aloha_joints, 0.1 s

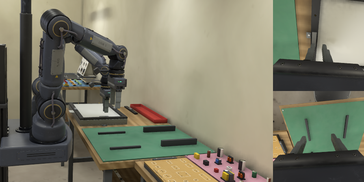R joints -4 1 11 114 -20 71 23, 338 -201 186, 0 0 -100, 1 100 0, 72. L joints -3 22 12 114 -31 53 35, 396 159 77, 1 0 -100, 1 100 0, 21. Torso joints 445. Base. Camera -71 -1522 465, 35 92 -15, 94 -35 6
[-0.057, 0.390, 0.208, 1.994, -0.537, 0.926, 0.603, 0.19, -0.076, 0.012, 0.191, 1.997, -0.357, 1.248, 0.409, 0.66, 0.445, 0.000, 0.000, 0.000]

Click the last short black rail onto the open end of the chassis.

[0.028, 0.408, 0.185, 1.897, -0.529, 0.951, 0.465, 0.54, -0.076, 0.013, 0.191, 1.996, -0.358, 1.248, 0.410, 0.66, 0.445, 0.000, 0.000, 0.000]
